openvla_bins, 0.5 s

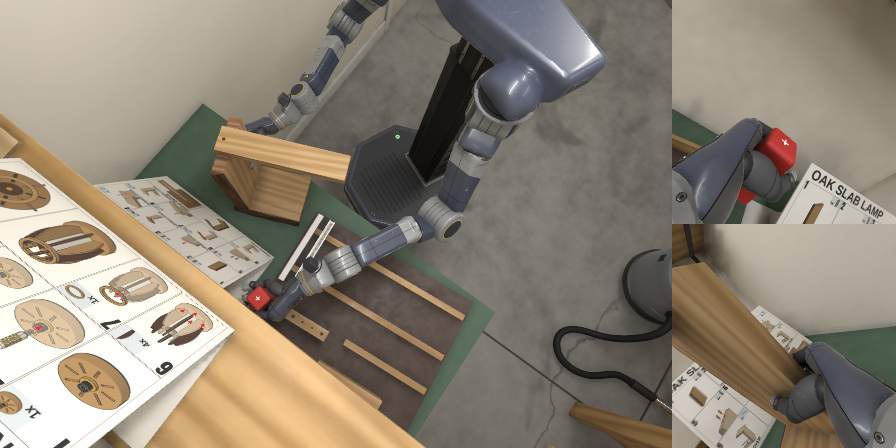R -248 -166 1167, -23 97 1, -97 -23 5, 22, tips 15 27 124, 21 64 125, 4 64 125, -12 64 122, -28 64 109. L -208 167 983, -95 -13 28, 20 -95 24, 10, tips 15 -27 123, 21 -59 123, 5 -46 122, -13 -51 121, -28 -69 108. Base. Camera 2103, 0 -24 -97

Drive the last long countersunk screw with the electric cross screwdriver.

128 128 128 128 128 128 19 128 128 128 128 128 128 128 128 128 128 128 128 128 128 128 128 125 116 128 128 128 0 128 128 128 128 128 128 128 128 128 128 128 128 128 128 128 128 128 128
